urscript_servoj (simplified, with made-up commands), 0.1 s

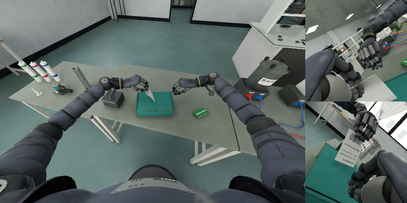R joints 50 39 -47 69 121 -71 -79, 580 -152 153, 3 49 -87, 5 87 49, 0, tips 15 41 123, 21 54 125, 4 55 125, -13 53 122, -28 54 110. L joints 45 37 -48 88 -59 45 112, 566 42 205, 15 -65 -74, -17 72 -67, 0, tips 15 -40 123, 21 -51 125, 4 -52 124, -13 -48 121, -27 -51 110. Torso joints 736. Base. Head 0 52. Camera 126 0 641, 62 0 -78, 0 -100 0
right: servoj([0.8717, 0.6729, -0.8246, 1.2019, 2.1066, -1.2379, -1.3873])
right: rq_move(255)
right: set_thumb([0.015, 0.041, 0.123])
right: set_index([0.021, 0.054, 0.125])
right: set_middle([0.004, 0.055, 0.125])
right: set_ring([-0.013, 0.053, 0.122])
right: set_little([-0.028, 0.054, 0.110])
left: servoj([0.7768, 0.6456, -0.8375, 1.5331, -1.0266, 0.7933, 1.9506])
left: rq_move(255)
left: set_thumb([0.015, -0.040, 0.123])
left: set_index([0.021, -0.051, 0.125])
left: set_middle([0.004, -0.052, 0.124])
left: set_ring([-0.013, -0.048, 0.121])
left: set_little([-0.027, -0.051, 0.110])
set_torso([0.736])
set_base([0.000, 0.000, 0.0000])
set_head([0.0002, 0.8992])

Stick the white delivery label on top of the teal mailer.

right: servoj([0.8961, 0.6267, -0.8311, 1.1139, 2.1153, -1.3088, -1.4502])
right: set_thumb([0.015, 0.041, 0.124])
right: set_index([0.021, 0.052, 0.125])
right: set_middle([0.004, 0.054, 0.125])
right: set_ring([-0.013, 0.051, 0.122])
right: set_little([-0.028, 0.053, 0.110])
left: servoj([0.8722, 0.4851, -0.8730, 1.3283, -0.9939, 0.9504, 1.8568])
left: set_thumb([0.015, -0.046, 0.121])
left: set_index([0.021, -0.047, 0.123])
left: set_middle([0.004, -0.049, 0.123])
left: set_ring([-0.012, -0.047, 0.121])
set_head([0.0008, 0.8963])
